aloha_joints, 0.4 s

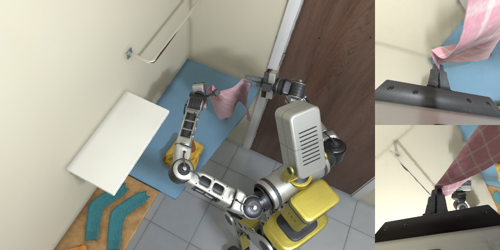R joints 78 15 -24 122 41 -100 -34, 462 -58 439, 85 47 -23, -38 25 -89, 2. L joints 113 37 -101 85 107 -38 -71, 607 61 290, 57 -61 -55, -59 17 -79, 2. Torso joints 326. Base. Camera -145 624 1554, 43 -27 -86, -53 -85 0
[1.973, 0.647, -1.757, 1.491, 1.876, -0.668, -1.242, 0.02, 1.354, 0.255, -0.412, 2.125, 0.708, -1.754, -0.592, 0.02, 0.326, 0.000, 0.000, 0.000]

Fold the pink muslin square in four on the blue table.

[2.009, 0.536, -1.765, 1.320, 1.796, -0.715, -1.379, 0.00, 1.314, 0.234, -0.487, 2.200, 0.538, -1.832, -0.408, 0.00, 0.326, 0.000, 0.000, 0.000]
